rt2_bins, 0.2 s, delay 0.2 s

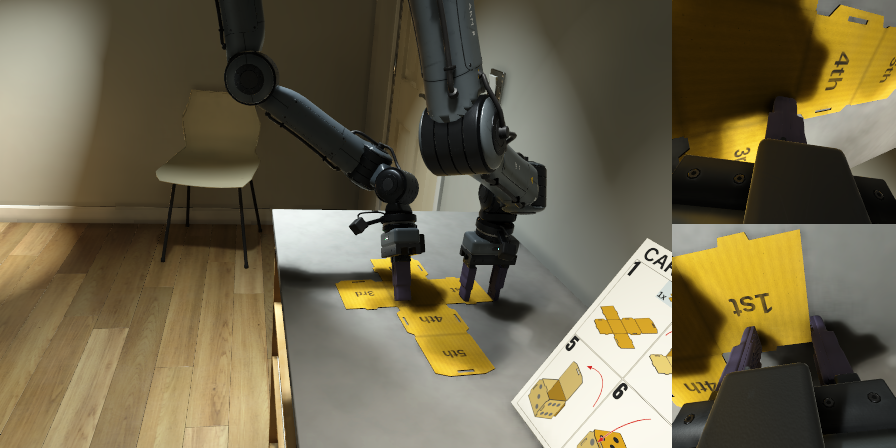R 368 -190 14, -3 2 -100, 92 -38 -4, 51. L 223 -126 16, -20 -46 -86, -33 -80 50, 0. Base. Camera -454 -817 551, 55 74 -39, 82 -57 7

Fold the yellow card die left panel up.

0 126 128 139 128 128 128 119 128 128 128 128 128 128 255 128 128 128
